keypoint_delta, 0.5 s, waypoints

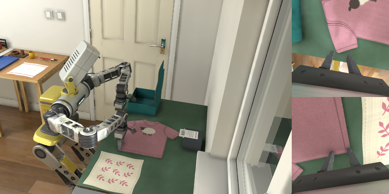R -97 1103 1291, 0 100 0, -23 0 -97, 41. L -117 1053 1524, 0 100 0, -23 0 -97, 41. Base. Camera 1124, 2 51 86, 100 -5 0

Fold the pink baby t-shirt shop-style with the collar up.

R500502500 L504551494 B500500500
